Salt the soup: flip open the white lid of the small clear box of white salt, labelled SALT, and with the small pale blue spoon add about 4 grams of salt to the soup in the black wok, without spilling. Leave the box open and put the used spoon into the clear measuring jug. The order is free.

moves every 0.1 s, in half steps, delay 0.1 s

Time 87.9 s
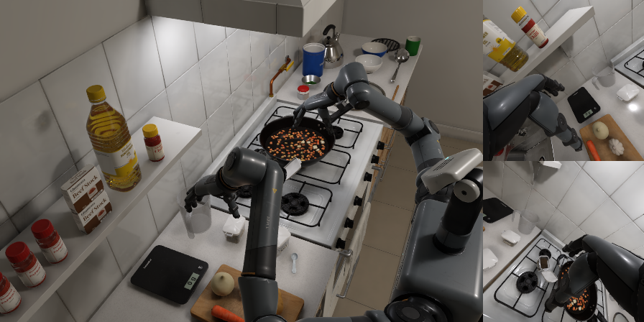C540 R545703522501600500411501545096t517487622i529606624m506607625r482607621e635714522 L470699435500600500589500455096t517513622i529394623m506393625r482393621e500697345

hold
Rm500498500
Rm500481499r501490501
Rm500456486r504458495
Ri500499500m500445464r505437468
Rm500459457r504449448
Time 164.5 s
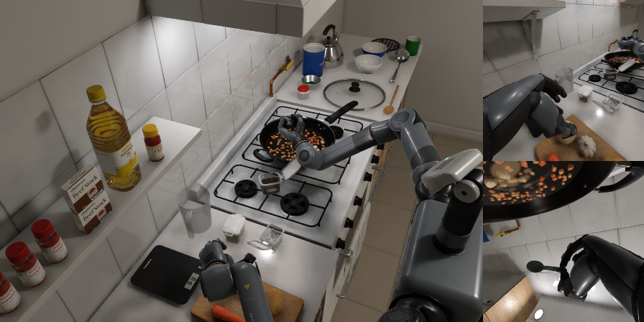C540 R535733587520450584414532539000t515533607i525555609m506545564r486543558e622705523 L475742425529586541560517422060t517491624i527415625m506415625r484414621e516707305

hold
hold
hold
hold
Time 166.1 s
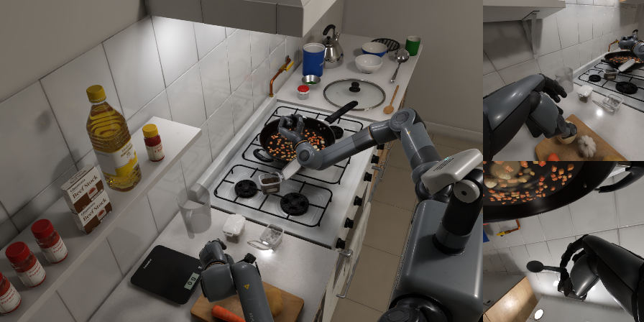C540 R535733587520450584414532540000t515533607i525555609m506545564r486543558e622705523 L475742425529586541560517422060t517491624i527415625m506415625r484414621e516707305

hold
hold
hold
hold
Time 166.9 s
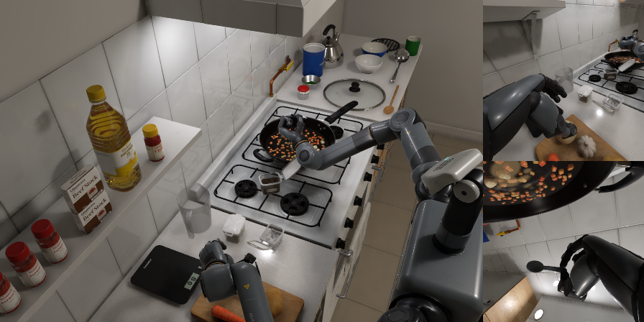C540 R535733587520450584414532540000t515533607i525555609m506545564r486543558e622705523 L475742425529586541560517422060t517491624i527415625m506415625r484414621e516707305

hold
hold
hold
hold
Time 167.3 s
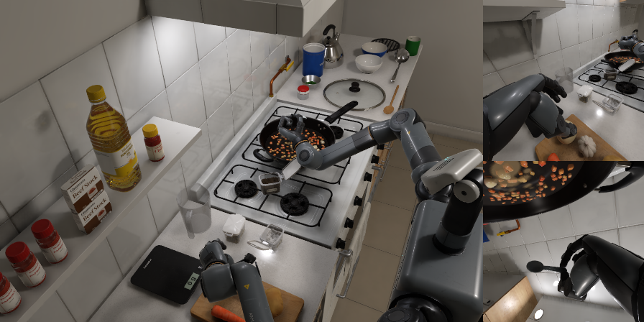C540 R535733587520450584414532540000t515533607i525555609m506545564r486543558e622705523 L475742425529586541560517422060t517491624i527415625m506415625r484414621e516707305

hold
hold
hold
hold
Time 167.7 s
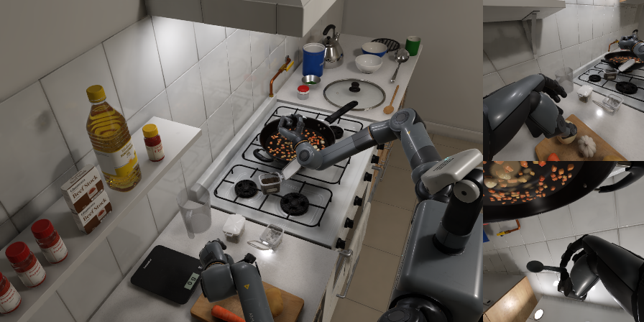C540 R535733587520450584414532540000t515533607i525555609m506545564r486543558e622705523 L475742425529586541560517422060t517491624i527415625m506415625r484414621e516707305

hold
hold
hold
hold
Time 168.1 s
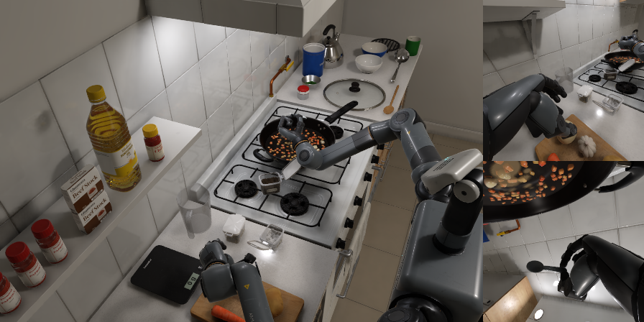C540 R535733587520450584414532540000t515533607i525555609m506545564r486543558e622705523 L475742425529586541560517422060t517491624i527415625m506415625r484414621e516707305

hold
hold
hold
R500498500480500502500
R500496502457502503500
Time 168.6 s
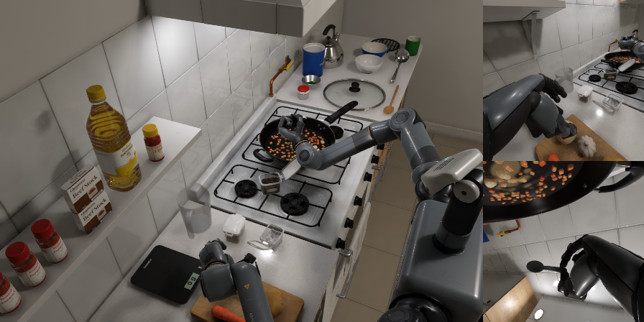C540 R535734587520452585414533539000t515533607i525555609m506545564r486543558e623704523 L475742425529586541560517422060t517491624i527415625m506415625r484414621e516707305

R498494502439504503500
R496494500423504506500
R496494502417504507500
R495494506415504507500
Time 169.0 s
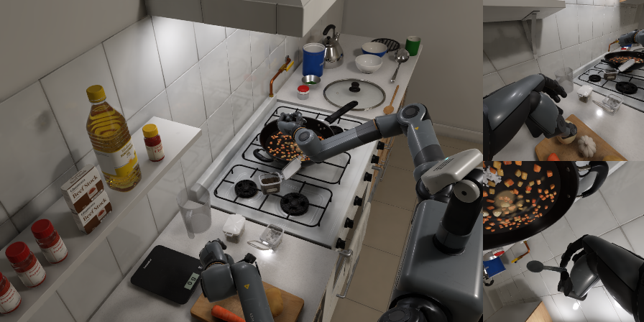C540 R535734588524491597414544525000t515533607i525555609m506545564r486543558e627699522 L475742425529586541560517422060t517491624i527415625m506415625r484414621e516707305

R495496508415504507500
R496500504415502507500e476470495
R494504483415502509500
R492508459416502511500
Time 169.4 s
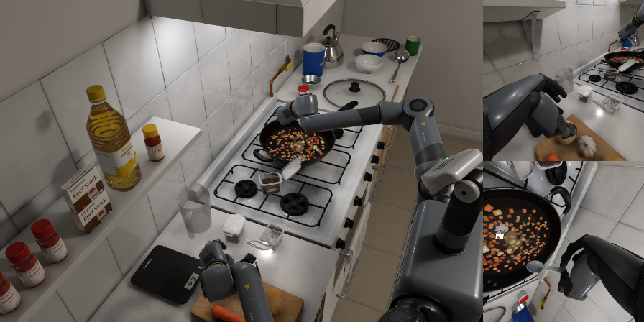C540 R534735589525550583412547498000t515533607i525555609m506545564r486543558e626692520 L475742425529586541560517422060t517491624i527415625m506415625r484414621e516707305

R492512431418498513500
R491514413422498514500
R488516408426498514500
R481516413434500515500
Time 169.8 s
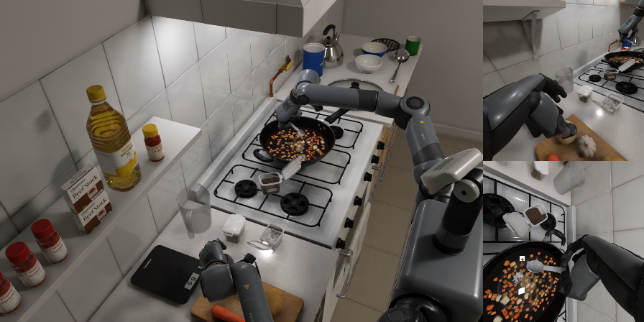C540 R531738571517593534408527472000t515533607i525555609m506545564r486543558e621691520 L475742425529586541560517422060t517491624i527415625m506415625r484414621e516707305

R459506431462500520500
R435496451489504523500
R418486463511506525500e494494497
R409482468525508527500e490490497
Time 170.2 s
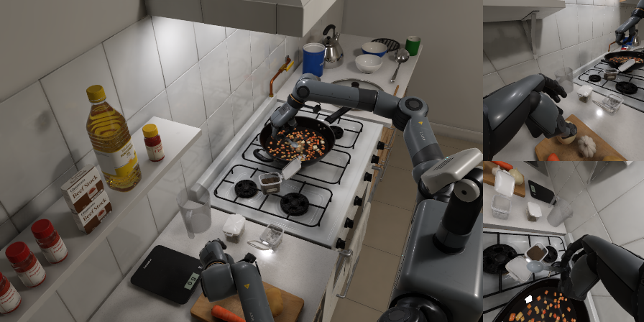C540 R522739558503599512406507468000t515533607i525555609m506545564r486543558e620692521 L475742425529586541560517422060t517491624i527415625m506415625r484414621e516707305

R405482467529508527500
R407486466529506527500
R410492458525506525500
R413500446520504520500
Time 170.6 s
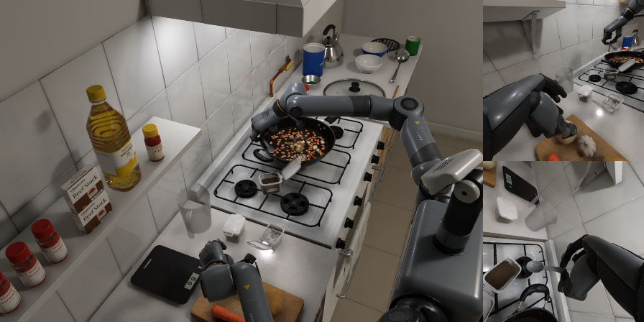C540 R501735552485594531404494473000t515533607i525555609m506545564r486543558e616691520 L475742424529586541560517422060t517491624i527415625m506415625r484414621e516707305

R414506436518504518500
R417508433516504516500
R417510431517502514500e443514490
R419510435517502514500
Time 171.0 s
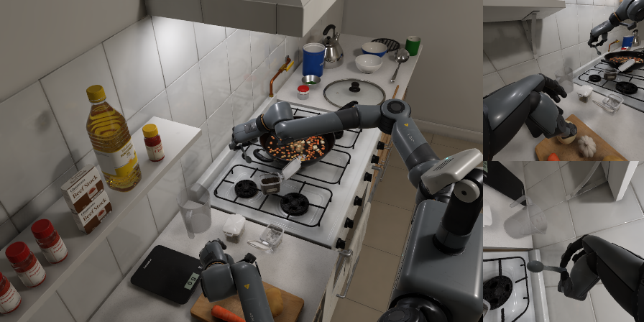C540 R482735539475586544404485475000t515534607i525555609m506545564r486543558e606694519 L475742425529586541560517422060t517491624i527415625m506415625r484414621e516707305

R419508435514504516500
R419508435514504516500
R419508435514504516500
R419510435515502514500
